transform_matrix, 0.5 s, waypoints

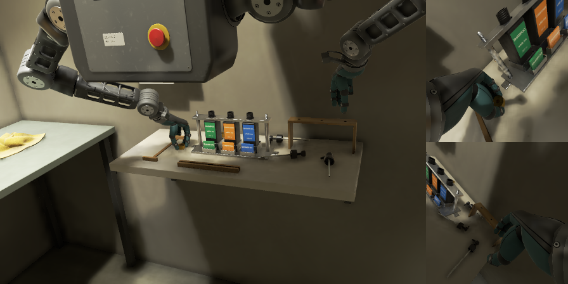R 376 -341 203, -1 -1 -100, 94 34 -1, 52, tips 15 13 124, 24 80 125, 7 80 126, -10 40 66. L 414 230 16, 0 0 -100, -94 34 0, 21, tips 14 -26 124, 24 -63 126, 6 -62 125, -10 -41 59. Base. Camera -694 -448 545, 83 41 -38, 40 -91 -10
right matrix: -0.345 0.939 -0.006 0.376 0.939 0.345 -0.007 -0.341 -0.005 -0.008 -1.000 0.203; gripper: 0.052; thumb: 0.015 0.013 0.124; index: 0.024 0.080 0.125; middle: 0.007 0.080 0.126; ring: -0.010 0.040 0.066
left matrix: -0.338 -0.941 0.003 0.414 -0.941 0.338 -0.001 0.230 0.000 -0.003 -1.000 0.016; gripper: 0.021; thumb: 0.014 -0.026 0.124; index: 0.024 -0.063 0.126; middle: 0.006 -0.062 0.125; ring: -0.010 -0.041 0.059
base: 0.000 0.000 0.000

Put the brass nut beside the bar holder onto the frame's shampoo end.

right matrix: -0.345 0.938 -0.005 0.376 0.938 0.345 -0.005 -0.341 -0.003 -0.007 -1.000 0.203; gripper: 0.051; thumb: 0.015 0.014 0.124; index: 0.024 0.081 0.125; middle: 0.007 0.081 0.126
left matrix: -0.327 -0.945 -0.003 0.415 -0.945 0.327 0.006 0.227 -0.005 0.005 -1.000 0.109; gripper: 0.006; thumb: 0.017 -0.046 0.118; index: 0.022 -0.052 0.122; middle: 0.005 -0.054 0.121; ring: -0.010 -0.042 0.057
base: 0.000 0.000 0.001
